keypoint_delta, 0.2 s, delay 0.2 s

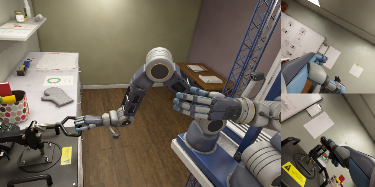R -213 572 598, -68 70 -20, -67 -71 -19, 0, tips 54 81 65, 19 54 81, 4 50 78, -11 53 81. L 137 200 372, -81 4 58, 58 16 80, 81, tips 13 10 103, 18 -89 104, 3 -89 105, -11 -90 102. Camera 1738, 6 50 87, 99 -11 0

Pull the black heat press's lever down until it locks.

R476571495495497499496496499t500499502i500499499m500500500r500499500 L500500500500500500500500500
